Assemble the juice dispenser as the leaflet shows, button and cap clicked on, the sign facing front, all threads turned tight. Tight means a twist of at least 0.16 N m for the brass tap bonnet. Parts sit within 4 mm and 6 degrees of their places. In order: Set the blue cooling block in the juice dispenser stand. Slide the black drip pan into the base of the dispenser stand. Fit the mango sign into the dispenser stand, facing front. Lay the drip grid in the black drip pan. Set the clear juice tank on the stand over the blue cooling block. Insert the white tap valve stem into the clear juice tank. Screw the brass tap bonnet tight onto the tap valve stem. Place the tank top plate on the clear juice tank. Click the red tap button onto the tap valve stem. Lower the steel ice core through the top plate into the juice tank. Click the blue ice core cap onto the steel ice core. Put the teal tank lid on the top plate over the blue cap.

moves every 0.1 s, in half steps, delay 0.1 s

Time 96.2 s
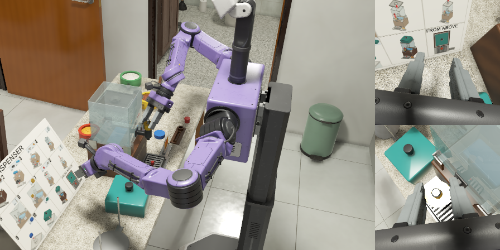C535 R472747593449576460438500578037e508692696 L418766545445571544562500578040e509708466

R498504506500602500500
R499504507500602500500
R499502507500602500500
R501502508500604500500
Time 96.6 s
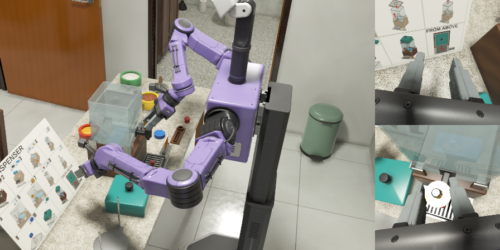C535 R472747595435576496495500600037e501682674 L418766545445571544562500578040e509708466

R502502507500604500500
R505502507500604500500
R505502507500602500500
R506502505500600500500
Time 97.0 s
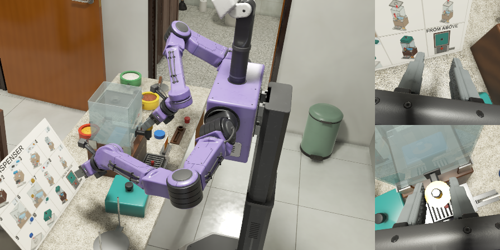C535 R472747596446576535554500584037e499680654 L418767545445571544562500578040e509708466

R506502505500588500500
R506502502500570500500
R504502501500542500500
hold
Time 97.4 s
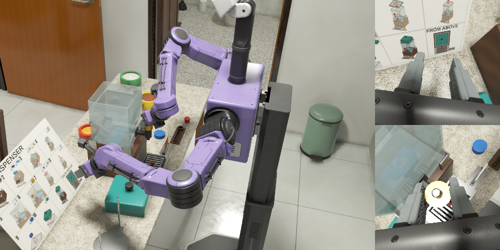C535 R473747597470576557588500547037e498681645 L418767545445571544562500578040e509708466

hold
hold
R500502500498478499517
R500500497496452499500
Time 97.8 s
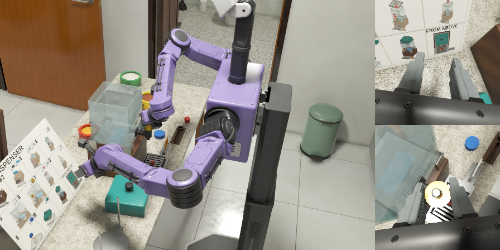C535 R473747597472576559590500543037e498681645 L418766545445571544562500578040e509708466

R497500495495420496500
R497498495494400495500
R497500495495388493500
R498500493497384495500
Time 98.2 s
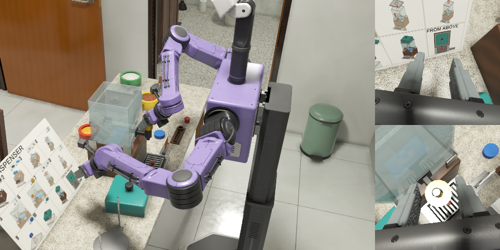C535 R472747596450578537559500580054e498681659 L418767545445571544562499578040e509708466

R499500492498384493500
R502500491499384494500
R502502491501384493500
R503502492501382493500
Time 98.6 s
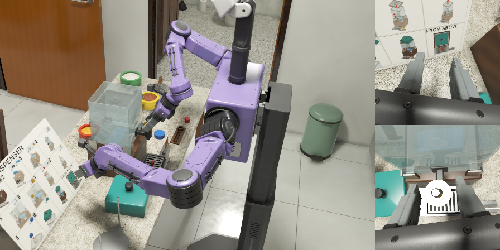C535 R472748595441581501501500600054e500685676 L418767545445571544562499578040e509708466

R505500494502382494500
R504500495502386494500
R504500495501400496500
R502500497500424497481
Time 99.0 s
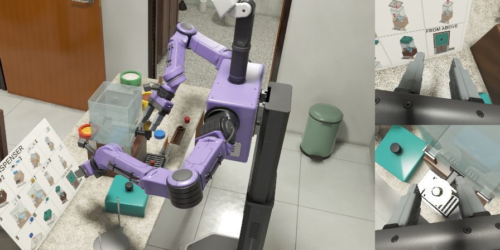C535 R473748594457583464435499576054e507695696 L418766545445571544562500578040e509708466

R500500497500472497500
R497498500500518500500
R497500500501562498500
R498500503500588500500
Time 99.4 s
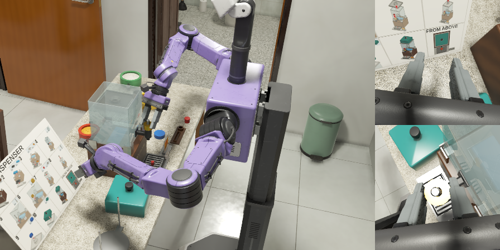C535 R473748593470584455418501557037e509698700 L418767545445571544562500578040e509708466

R498500503500600500500
R498500506500604500500
R498500506500606500500
R498500506500606500500
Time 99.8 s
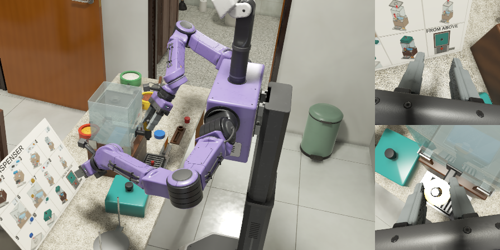C535 R473748594451584478460500591037e504690689 L418766545445571544562500578040e509708466

R499500507500606500500
R501500506500606500500
R501500506500606500500
R503500505502606501500
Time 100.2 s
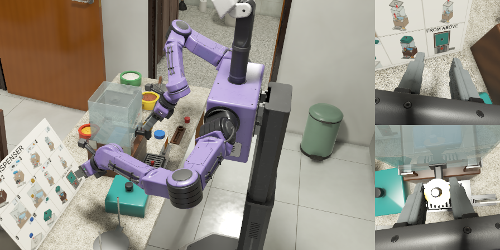C535 R473748595447584512522500598037e499683671 L418767545445571544562500578040e509708466

R503500505502606501500
R506500505502606501500
R505500504499604502500
R506500502499602502500
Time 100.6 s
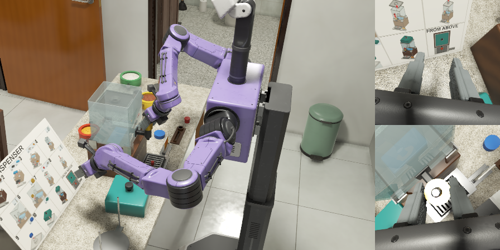C535 R473748596465584542577500564037e498682654 L418767545445571544562500578040e509708466

R506500502499588502500
R504500501500568500500
R503500500500540500500
hold
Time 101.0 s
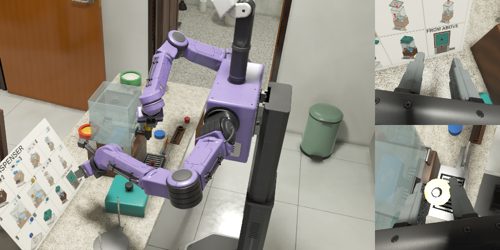C535 R474748596492584554599500514037e497685647 L418767545445571544562500578040e509708466

hold
hold
R500500500500474500517
R497500500500446500500
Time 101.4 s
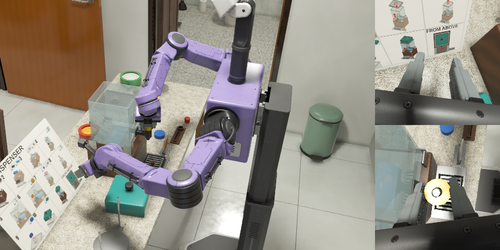C535 R474748596497584554600500506037e496685646 L418767545445571544562500578040e509708466

R494500501500408500500
R494498498499384502500
R495500496499368502500
R495500493500362500500
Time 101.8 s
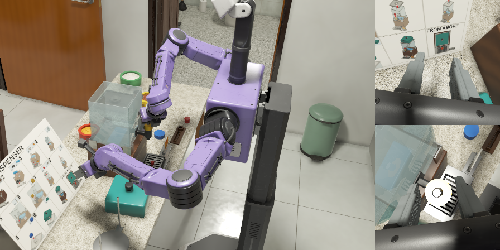C535 R473748596473584547586500550054e497683652 L418767545445571544562499578040e509708466

R495500493500362500500
R498500493500362500500
R501500493500364500500
R503500492500364500500
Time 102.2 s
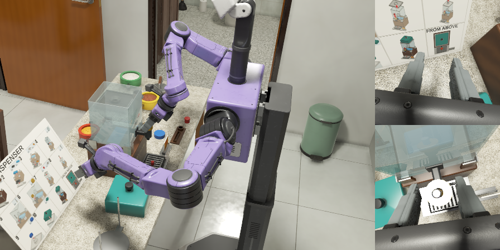C535 R472748595447584510519500598054e499683671 L418767545445571544562499578040e509708466

R503500492498362499500
R503500492498366499500
R502498494497384500500
R502498494497412500481
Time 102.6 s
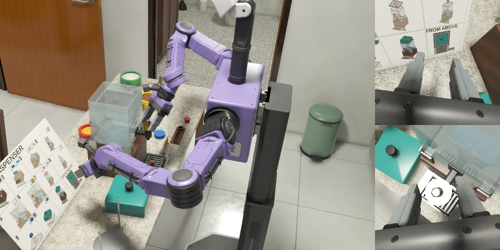C535 R473748594460584464433500574054e508695697 L418766545445571544562500578040e509708466

R500498497497464500500
R498500499500514500500
R497502500500560500500
R496502502500586500500
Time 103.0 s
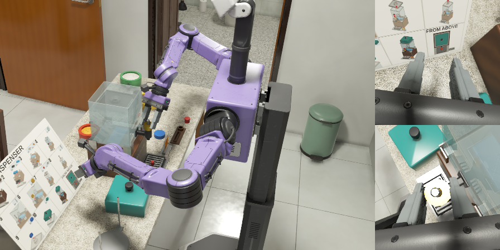C535 R473748593469584455418500557037e510697699 L418767545445571544562500578040e509708466

R496502505500600500500
R496502505500604500500
R498502506500606500500
R498502506500606500500
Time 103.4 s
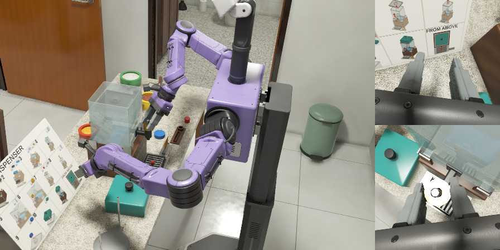C535 R473748594450584478460500592037e505689689 L418766545445571544562500578040e509708466

R498502506500606500500
R501502506500606500500
R501502506500606500500
R503502505500606500500
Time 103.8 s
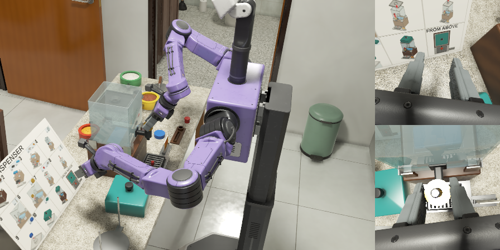C535 R472748595447584512522500598037e499682670 L418766545445571544562500578040e509708466

R503502505500606500500
R503502505500606500500
R505502504500606500500
R506502502500604500500
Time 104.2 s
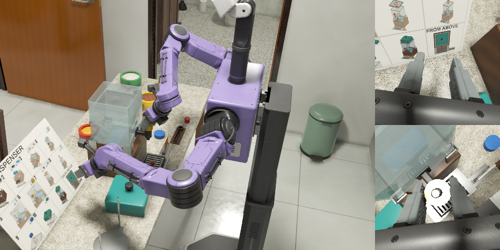C535 R473748596465584541576500565038e498682655 L418767545445571544562500578040e509708466

R506502502500590500500
R504502501499570502500
R503502500499542502500
hold
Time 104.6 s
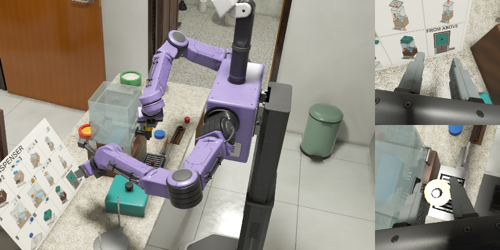C535 R474748596494584554599500511037e496685646 L418767545445571544562500578040e509708466

hold
hold
R498502499500474500517
R496502499500444500500
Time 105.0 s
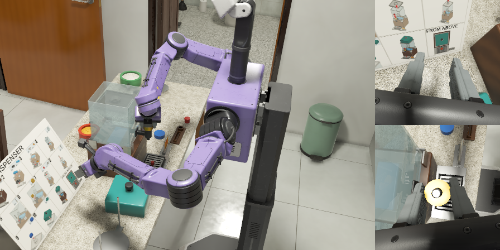C535 R474748596496584554600500506037e496685646 L418766545445571544562500578040e509708466

R496500499500408500500
R494498498500384500500
R495498496499368502500
R495500496499364502500
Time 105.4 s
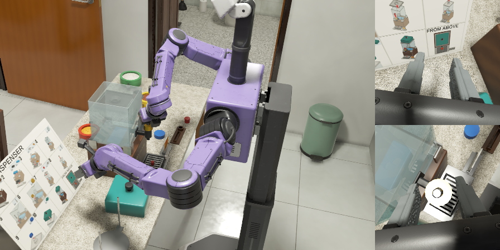C535 R473749596473584547586500550054e497683652 L418767545445571544562499578040e509708466

R497500495500362500500
R498500493500362500500
R500500490500362500500
R502500491500364500500
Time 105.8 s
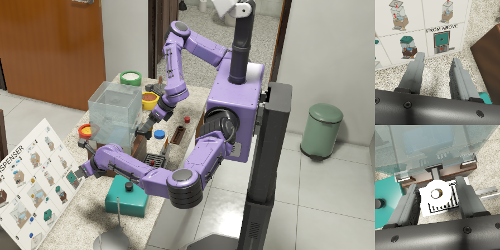C535 R472749595446584505509500600054e500685677 L418767545445571544562499578040e509708466

R505500491500364500500
R505500494498366499500
R504500495498382499500
R501498496497410500480
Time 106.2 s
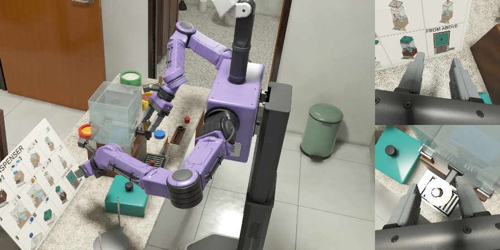C535 R473749594460584464433500574054e508695697 L418766545445571544562500578040e509708466

R498498496497464500500
R498500499498514499500
R497500500500562500500
R498500503500588500500
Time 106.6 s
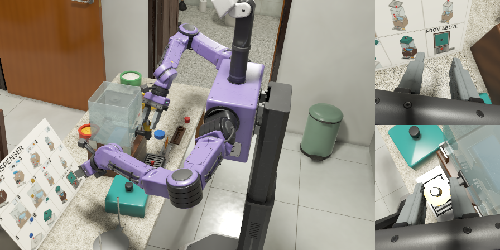C535 R473749593468584456420500560038e509695698 L418766545445571544562500578040e509708466

R496500505500600500500
R496500505500604500500
R498500506500606500500
R498500506500606500500
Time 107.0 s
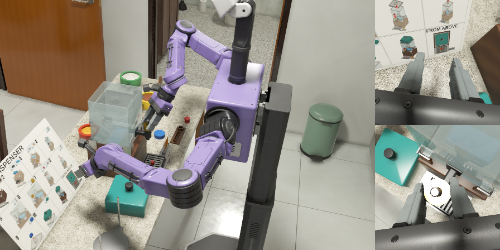C535 R473749594449584482467500594038e503687684 L418766545445571544562500578040e509708466

R499500507500606500500
R501500506500606500500
R502500507500606500500
R503500505500606500500
